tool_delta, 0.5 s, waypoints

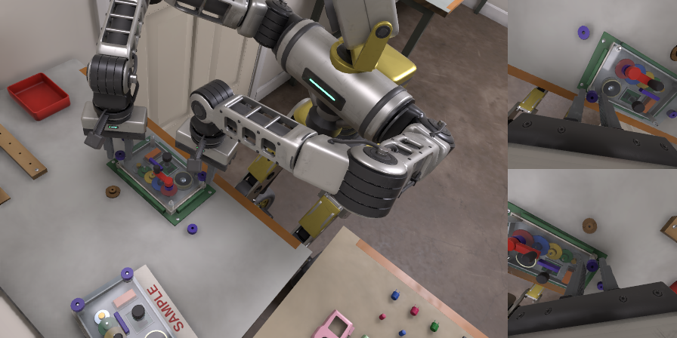R -158 681 527, 0 100 0, -100 0 -5, 26. L 17 681 496, 0 100 0, -90 0 44, 25. Base. Camera 737, 15 78 60, 98 -18 0

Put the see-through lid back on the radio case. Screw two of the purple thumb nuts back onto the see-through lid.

R500500500500500400478 L500500500500500400478 B500500500
